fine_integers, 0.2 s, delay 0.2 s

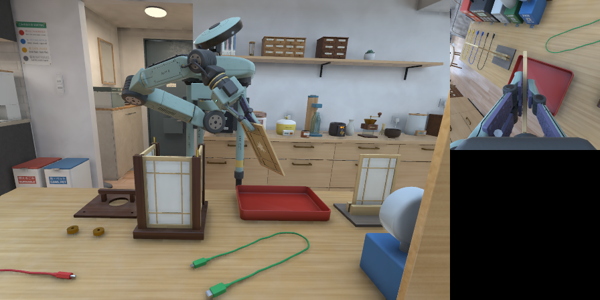R 640 191 1071, 17 65 -74, 47 -71 -52, 5. Base. Camera 1322 182 1159, -97 -10 -24, -11 99 3
63952,19097,107140,-23911,-5186,-4339,503,0,0,0

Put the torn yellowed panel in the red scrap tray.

62320,26215,99762,-23097,135,-5342,20,-1,6,0
